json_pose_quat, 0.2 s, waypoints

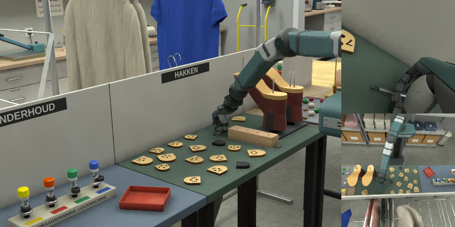R 759 -238 800, 0 0 -100, 94 -35 0, 0, tips 17 35 106, 20 50 106, 6 44 66. Base. Camera -359 1305 1440, 64 -71 -28, -75 -66 -4
{"arm": {"position": [0.759, -0.238, 0.800], "rotation": [0.001, -0.821, -0.571, -0.002], "gripper": 0.000, "thumb": [0.017, 0.035, 0.106], "index": [0.020, 0.050, 0.106], "middle": [0.006, 0.044, 0.066]}, "base": [0.000, 0.000, 0.000]}

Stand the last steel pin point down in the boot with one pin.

{"arm": {"position": [0.759, -0.239, 0.798], "rotation": [-0.001, -0.819, -0.573, -0.002], "thumb": [0.018, 0.038, 0.105], "index": [0.020, 0.048, 0.106], "middle": [0.006, 0.044, 0.067]}}
